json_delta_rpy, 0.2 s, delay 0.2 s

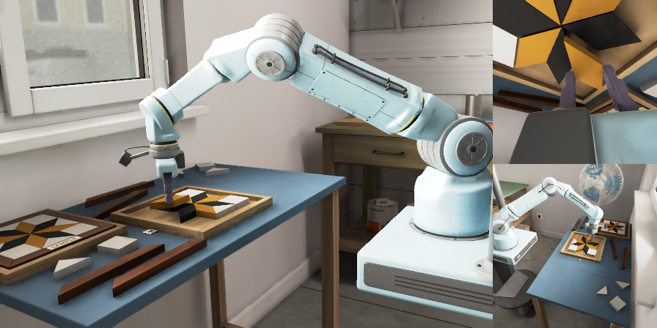R 642 212 837, 0 0 -100, -71 71 0, 38. Camera -136 1040 1146, 54 -81 -22, -83 -55 -4

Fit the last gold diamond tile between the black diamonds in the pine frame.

{"arm": {"position": {"x": -1.1, "y": -1.4, "z": -9.0}, "rotation": {"roll": 0.2, "pitch": -0.5, "yaw": 0.0}, "grip": 0.48}}
